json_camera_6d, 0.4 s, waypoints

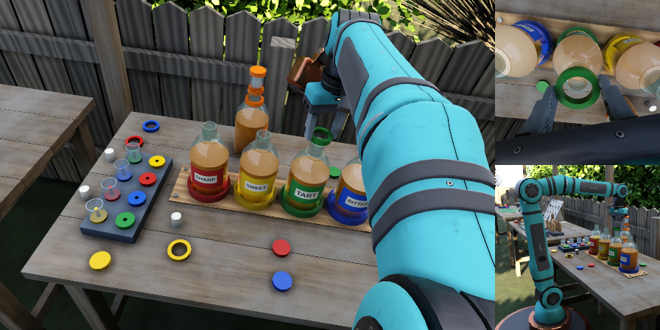R 169 -72 738, -9 72 69, -97 9 -21, 52. Camera 691, 9 -72 -69
{"arm": {"position": [0.169, -0.072, 0.738], "rotation": [0.213, 0.693, -0.689, -0.973, 0.088, -0.212], "gripper": 0.052}}

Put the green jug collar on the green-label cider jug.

{"arm": {"position": [0.167, -0.066, 0.744], "rotation": [0.213, 0.694, -0.688, -0.973, 0.088, -0.212], "gripper": 0.047}}
